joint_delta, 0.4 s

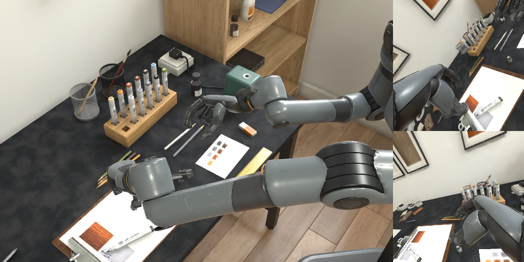R joints -12 17 -12 124 -11 -50 95, 563 -253 184, 66 49 -57, 60 -80 0, 40, tips 17 19 124, 26 75 124, 6 75 124, -13 40 67. L joints 102 17 -147 45 31 33 93, 746 -36 207, 17 0 -99, -42 90 -7, 44, tips 17 -16 123, 26 -77 125, 6 -77 124, -13 -40 67. Torso joints 663. Camera 663 602 1075, -8 -69 -72, -99 12 0

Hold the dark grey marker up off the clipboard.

R504502502507505490497501t500500500i500500500m500500500r500500499 L507503499504498503504501t500500500i500500500m500500500r500500499 T457
